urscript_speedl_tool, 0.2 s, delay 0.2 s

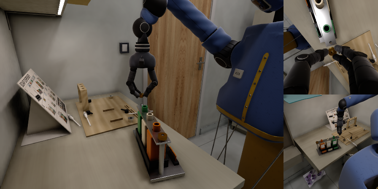R 1 204 645, -1 100 1, -99 -1 10, 13, tips 0 -18 176, 15 20 177, -15 17 178. Base. Camera 401, 0 31 95, 100 0 0

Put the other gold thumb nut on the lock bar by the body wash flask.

speedl(in_tool([0.000, 0.000, 0.019, 0.01, 0.00, -0.05]), a=5)
rq_move(255)
set_thumb([0.000, 0.000, 0.000])
set_index([0.000, 0.000, 0.000])
set_middle([0.000, 0.000, 0.000])
set_base([0.000, 0.000, 0.00])
